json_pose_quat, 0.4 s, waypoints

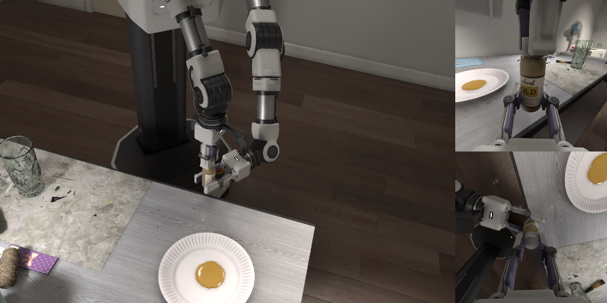R 638 -153 156, 0 0 -100, 53 -85 0, 26. L 640 -166 72, 17 -99 0, -99 -17 0, 31. Camera 1295 -514 939, -60 38 -71, 47 88 7
{"right": {"position": [0.638, -0.153, 0.156], "rotation": [0.001, -0.960, -0.278, 0.001], "gripper": 0.026}, "left": {"position": [0.640, -0.166, 0.072], "rotation": [0.456, 0.542, -0.455, 0.540], "gripper": 0.031}}

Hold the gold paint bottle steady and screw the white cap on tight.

{"right": {"position": [0.638, -0.154, 0.156], "rotation": [0.000, -0.991, -0.134, 0.002], "gripper": 0.037}, "left": {"rotation": [0.455, 0.543, -0.455, 0.540], "gripper": 0.000}}
